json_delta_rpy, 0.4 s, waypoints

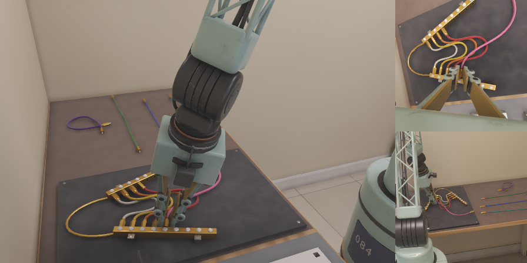R 623 -133 41, 15 -24 -96, -91 34 -23, 11. Base. Camera 751 385 547, -31 -82 -48, -94 34 2

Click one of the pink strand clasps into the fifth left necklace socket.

{"arm": {"position": {"x": 3.4, "y": 9.4, "z": 0.0}, "rotation": {"roll": 0.9, "pitch": 0.3, "yaw": 0.3}, "grip": 0.00}, "base": {"forward": 0.0, "left": -0.1, "turn_left": 0.0}}
